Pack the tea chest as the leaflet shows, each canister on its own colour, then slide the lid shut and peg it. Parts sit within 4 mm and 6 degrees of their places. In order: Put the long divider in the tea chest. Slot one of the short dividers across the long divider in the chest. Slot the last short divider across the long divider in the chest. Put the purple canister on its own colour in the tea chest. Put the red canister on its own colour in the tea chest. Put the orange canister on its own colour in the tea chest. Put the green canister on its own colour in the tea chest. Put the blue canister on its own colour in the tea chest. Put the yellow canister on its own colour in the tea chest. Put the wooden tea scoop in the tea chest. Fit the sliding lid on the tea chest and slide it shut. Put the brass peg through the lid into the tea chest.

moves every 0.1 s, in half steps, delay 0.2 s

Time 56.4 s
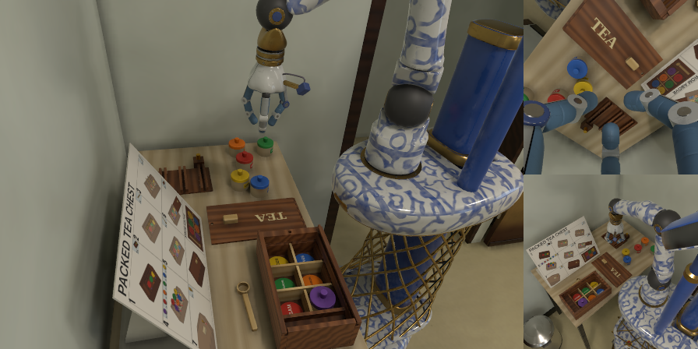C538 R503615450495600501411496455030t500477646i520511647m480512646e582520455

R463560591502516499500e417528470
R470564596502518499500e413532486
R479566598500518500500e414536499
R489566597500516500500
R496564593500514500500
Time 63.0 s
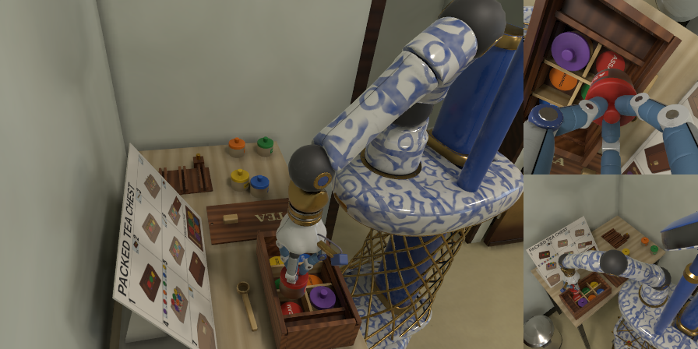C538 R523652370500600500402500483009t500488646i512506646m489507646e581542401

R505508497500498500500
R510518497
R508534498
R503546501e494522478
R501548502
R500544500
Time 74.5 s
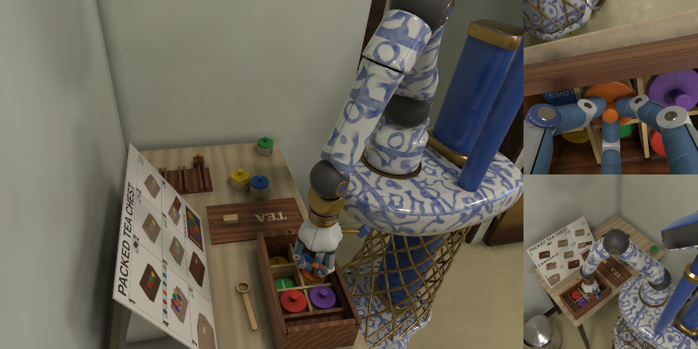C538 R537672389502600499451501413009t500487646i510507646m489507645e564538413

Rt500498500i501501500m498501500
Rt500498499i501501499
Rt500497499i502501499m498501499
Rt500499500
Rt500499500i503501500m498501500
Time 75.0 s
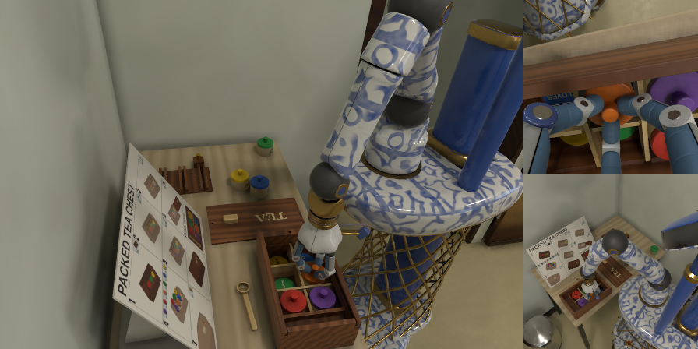C538 R537673389502600499451500413016t500483646i513509646m487508646e564538413

Rt500499501i503501501m498501501
Rm498501501
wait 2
R499486503t500496500i504502500m496502500e515492503
R499470510500502500500e522482515
R497458530500506500500i503501500
R490456554500512500500
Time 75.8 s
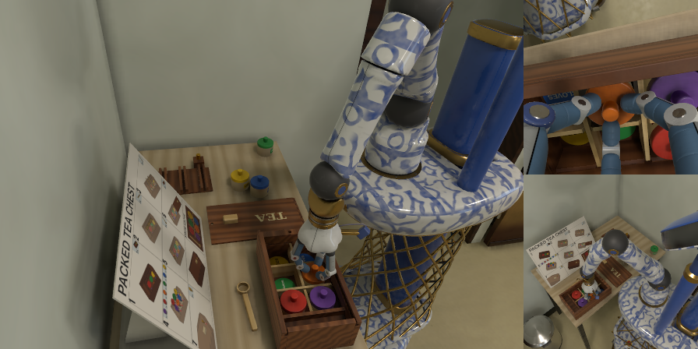C538 R537673389502600499451500413021t500481647i516510646m484510646e565538413

R482468585501518502500
R479484607503522501500
R477494620502524499500
R478498624502524499500
R479500626503524501500
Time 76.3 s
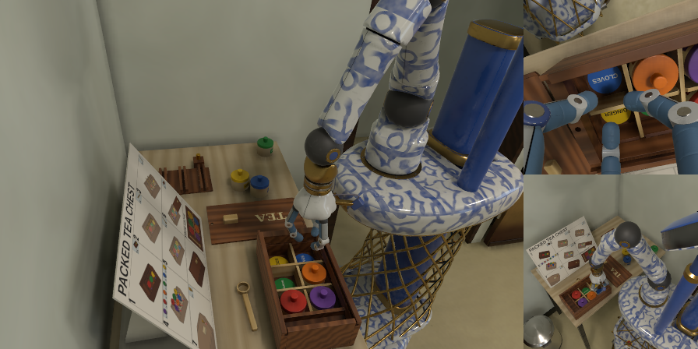C538 R535664403501600499442500419029t500477647i519511646m481511646e567530425

R479500626503526501500
R476500625503526501500
R476500625503526501500
R476502625503526501500
R476502625503526501500e469506546
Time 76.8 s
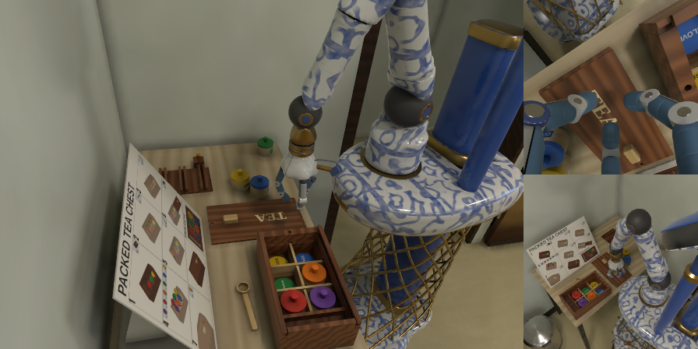C538 R527663440501600499423500436029t500477647i519511646m481511646e561527441

R475500628502526499500e466510545
R476500625501524502500e467512547
R474502626503524501500e466516550
R474502626503526501500e465520551
R476500625503526501500e464524549
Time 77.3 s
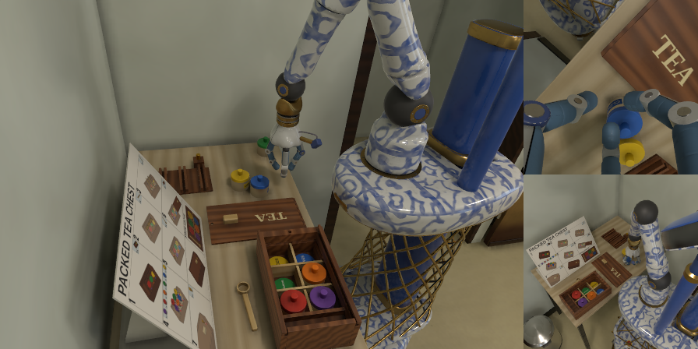C538 R521663473501600499410500456029t500477647i519511646m481511646e553529455

R476500625503526501500
R476500625503526501500
R477502623501524502500
R480504612501522502500
R481508594503520501500
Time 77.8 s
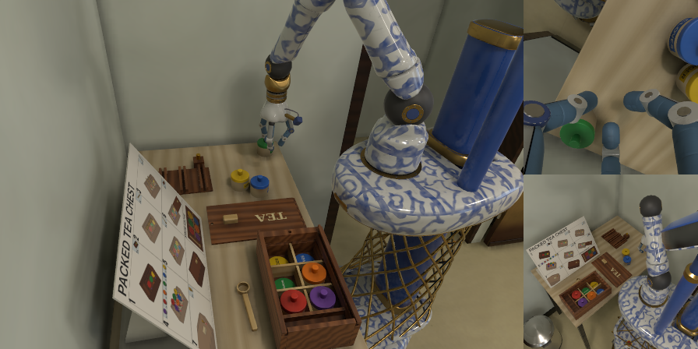C538 R514663507501600499402500478029t500477647i519511646m481511646e543535469

R487512565503514501500
R492516537
R497510515501502502500
hold
R500500500
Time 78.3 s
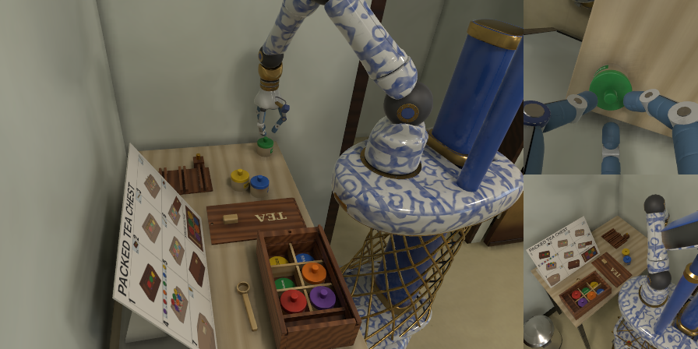C538 R510666529500600500400500493029t500477647i519511646m481511646e537544481

hold
R500502500
R497516499
R497534499t500503500i498499500m501499500
R498542501t500505500i496498500m503498500
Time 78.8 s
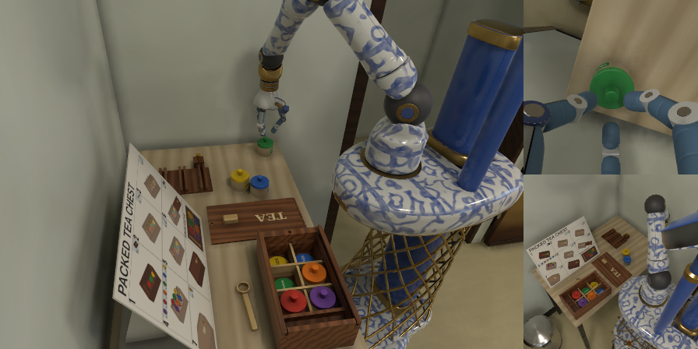C538 R510666529500600500400500493029t500477647i519511646m481511646e537544482

R498538501t500505500
R500524500t500505500i496498500m503498500
Rt500505500i496498500m503498500
Rt500505500i496498500m503498500
Rt500505500i496497500m503498500
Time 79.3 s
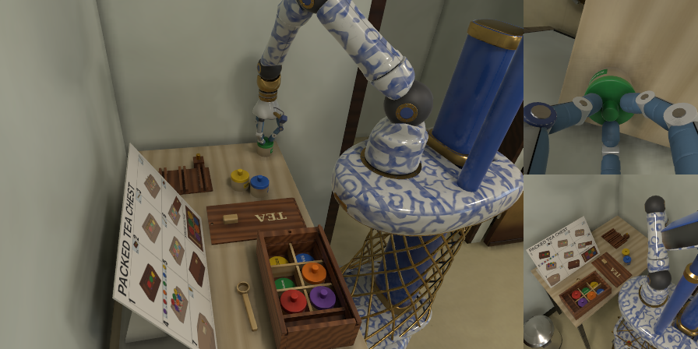C538 R510675530500600500400500493020t500483646i516509646m483510646e533549485

Rt500499500i499499500m503498500
Rt500499500i501500500m503498501
Rm504498501
Rm504498500
R500500500t500503498i496498498m503498498
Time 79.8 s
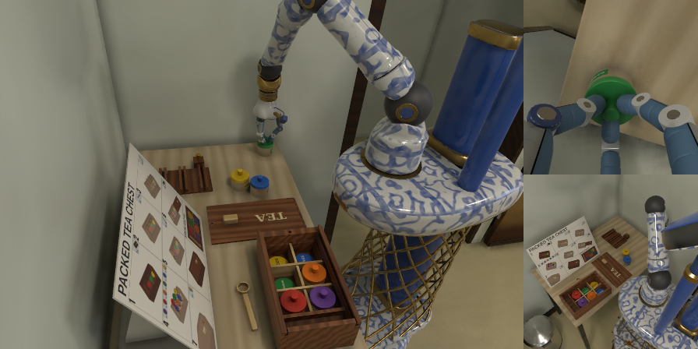C538 R510675530500600500400500493014t500485647i514508647m488507647e533549485

R501486497t500510495i487493493m510494493e498494485
R501466497t500516492i481489488m517490488e506484478
R499434498t500512494i485491491m514492491e522466471
R498410497i486491492e535452465
R499402482t500513494i484490491m515491491
R502412464t500515492i482488489m517490489
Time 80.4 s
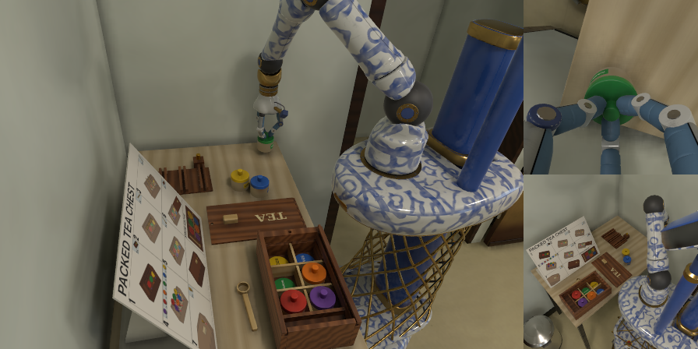C538 R510668529500600500400500493010t500487646i512508646m490505646e535545481

R506436434t500516491i480487487m519489487
R506460406500498500500
R508480382499496498500i481487487
R509494372m518489487
R511500368499496498500
